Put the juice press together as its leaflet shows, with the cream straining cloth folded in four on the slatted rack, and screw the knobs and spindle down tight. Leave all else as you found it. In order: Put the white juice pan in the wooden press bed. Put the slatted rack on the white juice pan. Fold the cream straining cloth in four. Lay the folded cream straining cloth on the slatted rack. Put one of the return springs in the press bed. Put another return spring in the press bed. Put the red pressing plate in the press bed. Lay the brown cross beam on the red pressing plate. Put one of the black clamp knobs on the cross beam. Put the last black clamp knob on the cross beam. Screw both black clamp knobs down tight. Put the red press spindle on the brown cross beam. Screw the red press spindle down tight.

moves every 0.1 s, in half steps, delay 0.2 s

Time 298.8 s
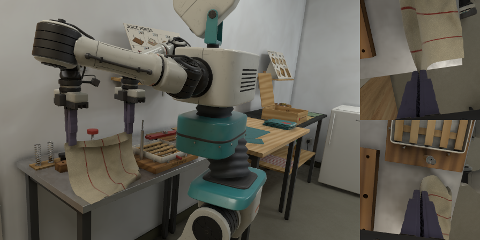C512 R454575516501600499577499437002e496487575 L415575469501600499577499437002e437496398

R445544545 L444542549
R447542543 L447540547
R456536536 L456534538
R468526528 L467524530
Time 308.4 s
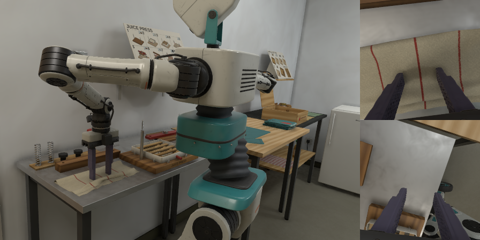C512 R544555602500600500586500448050e612520600 L435611492500600500562500579060e426509426

L500506500500500500490e499498504
L503506496500500500490e500494502
L503506496500500500490e500500500
L503506496500500500490
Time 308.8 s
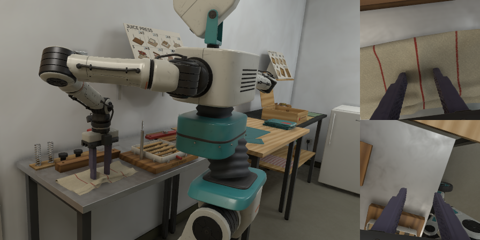C512 R544555602500600500586500448050e612520600 L434611492500600500562500579048e426508426

L503506496498500498490
L503506496498500498490
L505506497500500500490
L505506497500498500490
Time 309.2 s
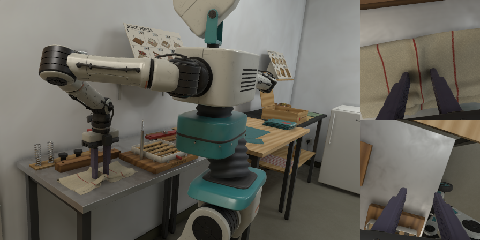C512 R544555602500600499586500448050e612520600 L435611492500600500562500579027e426508426

L505506497500498500490
L503506496500500500491
L503502494498500498493
L503486496498500498495
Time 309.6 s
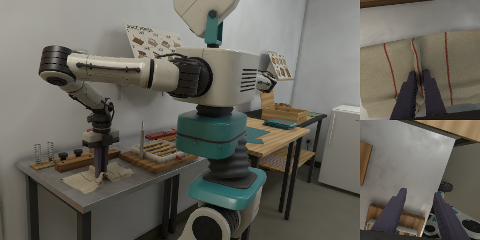C512 R544555602500600499586500448050e612520600 L435611492499600500561500579013e426508426

L500468500
L497452504
L497448504
L498454502
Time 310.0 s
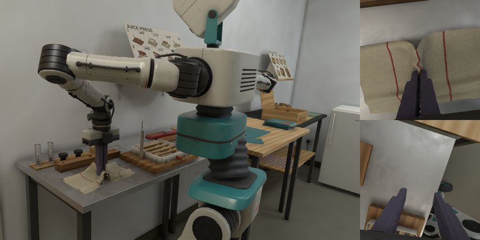C512 R544555602500600499586500448050e612520600 L435606491500600500562500579003e427505424

L498464502
L498480500
hold
L500500500
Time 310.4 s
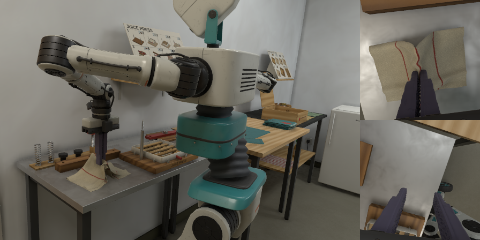C512 R544555602500600500586500448050e612520600 L435598492500600500562500579003e427502422

hold
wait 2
L500476500
L500454500500498500500e505472493
L500456500500484500500
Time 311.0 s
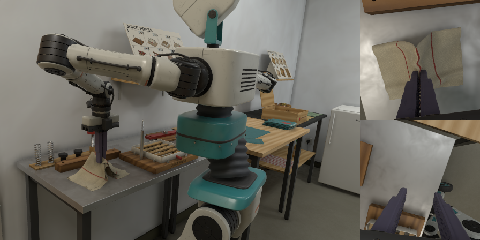C512 R544555602500600500586500448050e612520600 L435596491500600500562500579003e427501422

L500466502500470500500
L499462504500456500500
L499452504500444500500
L500448502500436500500
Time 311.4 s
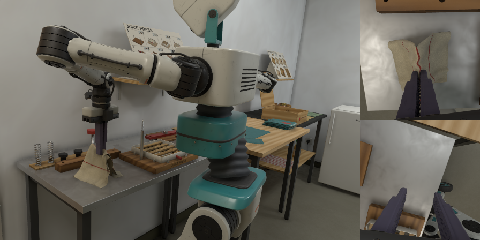C512 R544555602500600500586500448050e612520600 L435588492500600500552500586003e428497421

L501446504500432500500e508468497
L501446504500432500500e510466499
L499448504498436500500e508472499
L499456504500446498500e507480497
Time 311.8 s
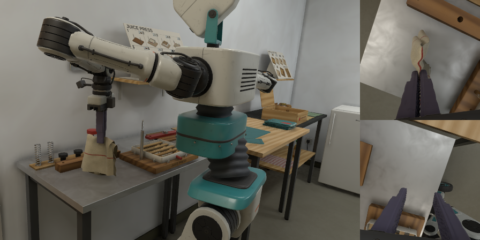C512 R544555602500600499586500448050e612520600 L435576493500600501506500600003e430491419

L500466502500458500500e506480499
L500476500500470500500
L500484502500482500500
L500492502500492500500
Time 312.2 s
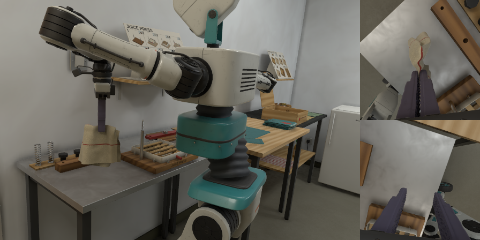C512 R544555602500600500586500448050e612520600 L435566493500600500465500594003e431486419

L500498500
hold
hold
hold
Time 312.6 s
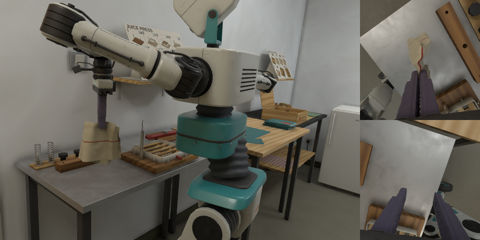C512 R544555602500600499586500448050e612520600 L435564493500600500457500590003e432484419

hold
hold
hold
hold
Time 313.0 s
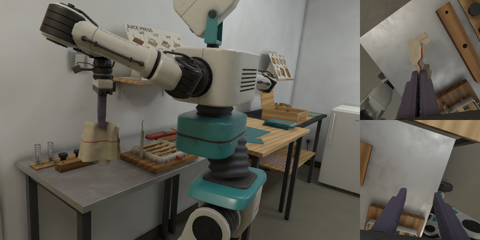C512 R544555602500600499586500448050e612520600 L435564493500600500457500590003e432484419

hold
hold
B500500495
B500500481
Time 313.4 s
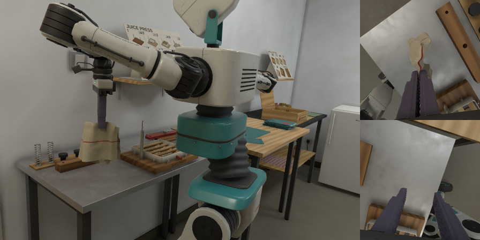C512 R544555602500600499586500448050e612520600 L435564493500600500457500590003e432484419

B500500463
L502500502 B500500450
R504500501 B500500445
L500500502 B500500448
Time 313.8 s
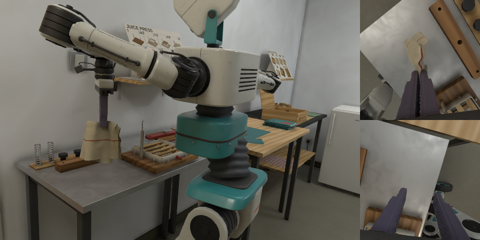C512 R551555602500600500582500443050e618520596 L435564500500600500462500593003e428485426

R500500500 B500500459
B500500477
R498500500 L498500498
R496500499
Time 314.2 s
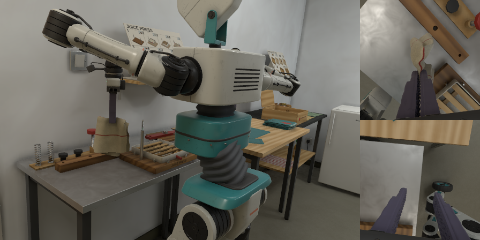C512 R571555599500600500572500431050e637520582 L440564518500600500478500598003e421484446

R498500500
L500500500
hold
hold
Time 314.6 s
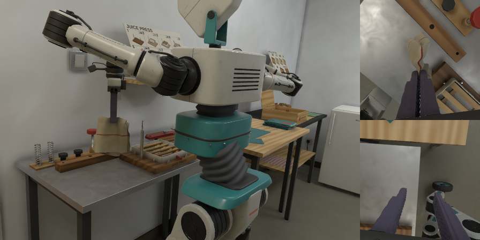C512 R570555599500600499572500430050e636520582 L440564517500600500478500598003e421485446

hold
hold
hold
hold
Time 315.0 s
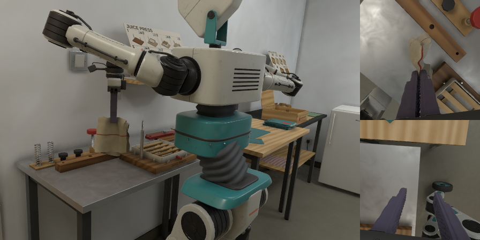C512 R571555599500600499572500430050e636520582 L440564517500600500478500598003e421485446

hold
hold
hold
hold
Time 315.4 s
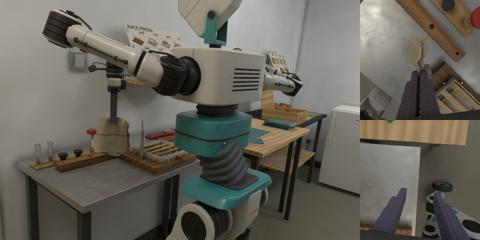C512 R571555599500600499572500430050e636520582 L440564517500600500478500598003e421485446

hold
hold
hold
hold
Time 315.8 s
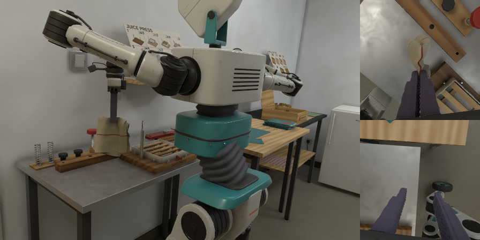C512 R571555599500600499572500430050e636520582 L440564517500600500478500598003e421485446

hold
hold
hold
hold
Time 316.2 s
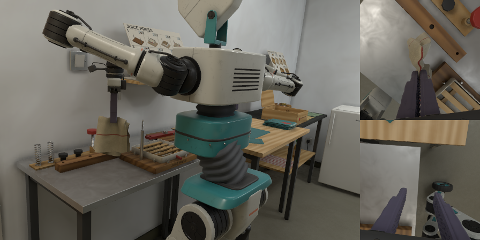C512 R571555599500600499572500430050e636520582 L440564517500600500478500598003e421485446

hold
hold
hold
L504498517504490503500
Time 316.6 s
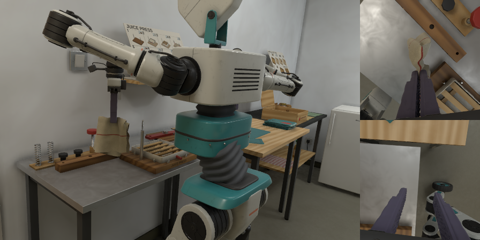C512 R571555599500600499572500430050e636520582 L440564517500600500478500598003e421485446

L509498536509478505500
L512496554515466508500
L516496571519456511500
L518494581522448513500
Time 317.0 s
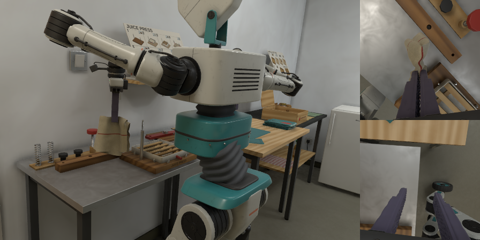C512 R571555599500600499572500430050e636520582 L441564523496600505467494594003e421483450

L520494586524444514500
L520494574523452511500e529472567
L518496557517462509500
L522498546511478506500
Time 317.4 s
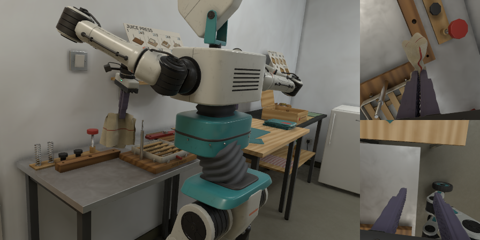C512 R571555599500600500572500430050e636519582 L445563541482597516435476572003e426477466

L528502542507492505500
L535504539
L539504538504500503500
L539504538504500503500
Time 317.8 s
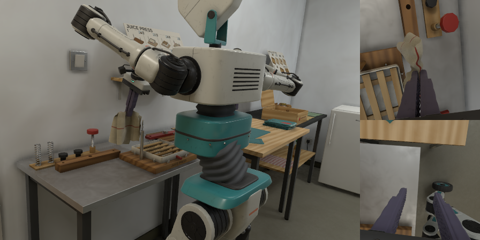C512 R571555599500600500572500430050e636519582 L450563551475595520427468560003e431476477

L539504538504500503500
L541504538504500503500
L542506534504502503500e534498541
L544514520504502503500
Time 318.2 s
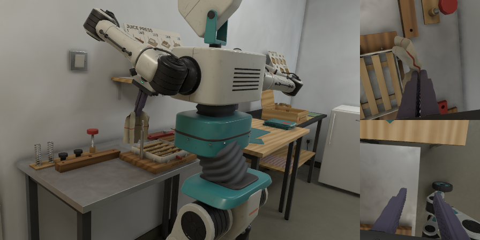C512 R571555599500600500572500430050e636519582 L458564559473594522428465560003e436476485

L546522505502500502500
L542530486
L538536475
L537538469
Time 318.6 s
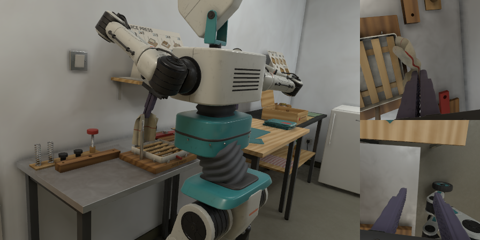C512 R571555599500600499572500430050e636520582 L468567564471593523429463559003e443476494

L537538467498500498500
L539540465497500495500
L542542464495500493500
L542544464495500493500
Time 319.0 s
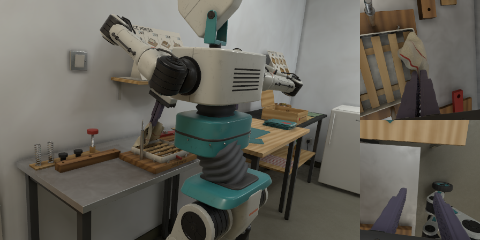C512 R571555599500600499572500430050e636520582 L476575557471593523428463559003e445479497

L541542466495500493500
L537538469493500493500
L533536470493500491500e506518513
L532536472492500489500
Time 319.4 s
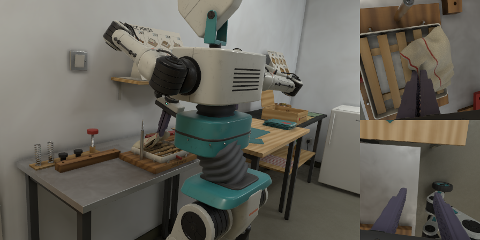C512 R571555599500600499572500430050e636520582 L487586549477595519426470561003e447484502

L532534474491500491500
L530532474491500491500
L526526477493502491500
L514516486
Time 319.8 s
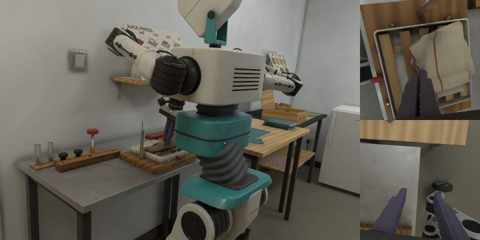C512 R571555599500600499572500430050e636520582 L494593543483598513425479562003e447489505

L505506495498500498500
hold
L500498502
L500498502500500500527
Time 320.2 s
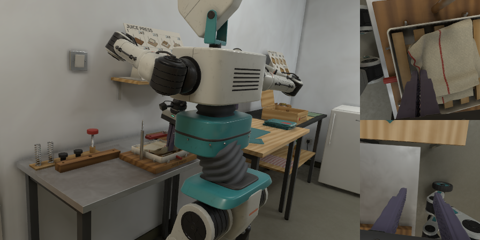C512 R571555599500600499572500430050e636520582 L497596540487599511424483563003e447491505

hold
L500498500
hold
L500492500
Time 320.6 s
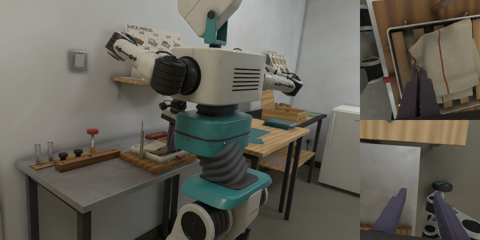C512 R571555599500600499572500430050e636520582 L496596541487599511424483563004e447491505

L500470500
L498444498500500500516
L489426494
L475418492
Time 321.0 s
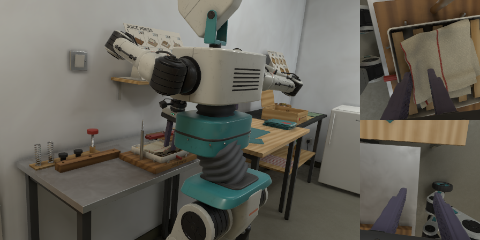C512 R571555599500600499572500430050e636520582 L497593541487599511424483563030e447489504

L456414485
L438412481498502502500
L425416477495512505500
L414424477493524509500e465468420
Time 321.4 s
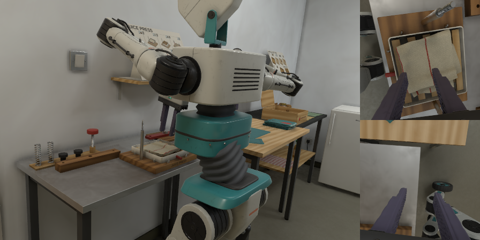C512 R571555599500600499572500430050e636520582 L491575539487599511424483563046e441480494

L404436480490530513500
L396450481490530513500
L388468480490530513500
L384482481488532512500
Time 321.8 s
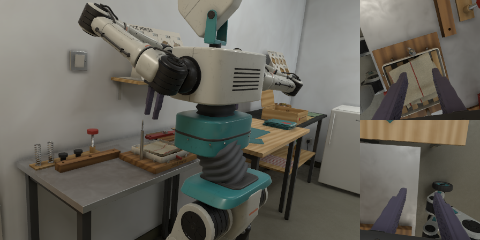C512 R571555599500600499572500430050e636519582 L472558533483598509436482575046e432473475

L383498483488532512500
L383512483488530510500
L383522483486530510500e482524457
L385530483486530512500e487522466
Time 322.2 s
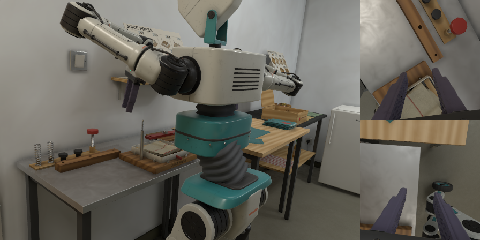C512 R571555599500600499572500430050e636520582 L444553528477597506461485591046e424479457

L389536482486530512500e486526468
L390540480486532510500e486530470
L390542478486530510500e488528472
L392542476488528510500
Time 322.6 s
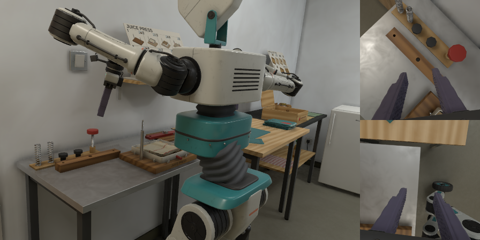C512 R571555599500600499572500430050e636520582 L422559524471596502481492598046e421483451

L397542475493518507500
L403538474497506504500
L424530479500502502500
L448520484
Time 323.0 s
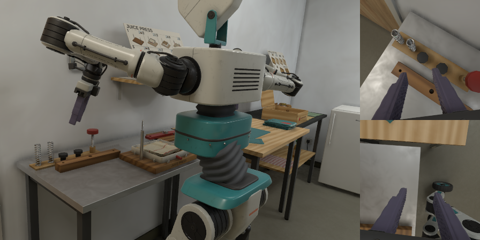C512 R571555599500600499572500430050e636520582 L395570517467594500500500600046e419491443

L475510492
L492502499
hold
hold
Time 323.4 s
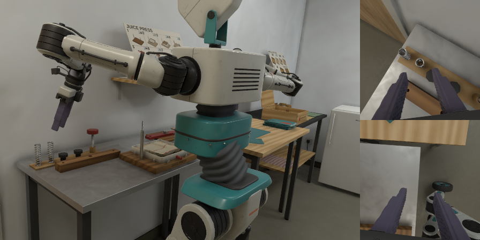C512 R571555599500600499572500430050e636520582 L386573514466594500501500600046e418494441

L494522501
L484546502
L480556501
L480556501e496520514
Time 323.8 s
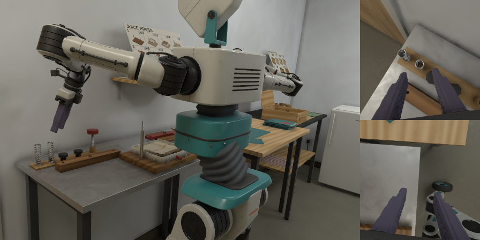C512 R571555599500600499572500430050e636520582 L384577514466594500501500600046e418494442

L482556501e497516518
L482552501e498518516
L484540500e497522508
L490526501e497518504
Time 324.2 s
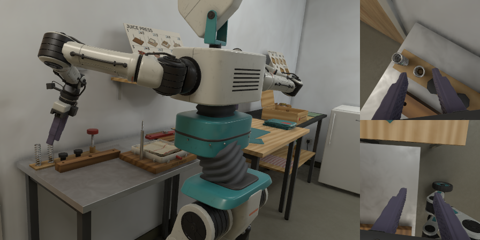C512 R571555599500600499572500430050e636520582 L380589515466594500501500600046e417499445

L496514499e499504504
Le500502502
L500498502
L500500500500500500460
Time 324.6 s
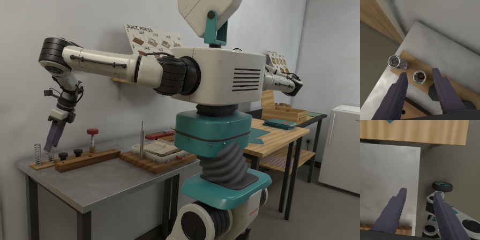C512 R571555599500600499572500430050e636520582 L378595515466594500501500600046e417502447

L498500500500500500460
L500500500500500500460
hold
L500500500500500500472
